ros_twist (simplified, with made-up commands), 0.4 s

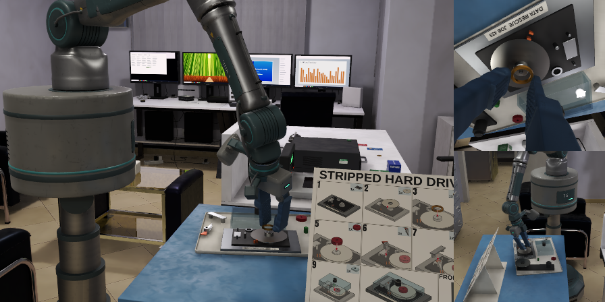R 414 -440 55, 19 29 -94, -47 87 17, 27. Base. Camera -5 -1391 450, 31 92 -22, 95 -32 1

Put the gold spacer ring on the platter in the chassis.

twist: {linear: {x: 0.005, y: 0.001, z: -0.021}, angular: {x: 0.00, y: 0.00, z: 0.00}}
gripper: {position: 0.025}
cmd_vel: {linear: {x: 0.000, y: 0.000}, angular: {z: 0.000}}
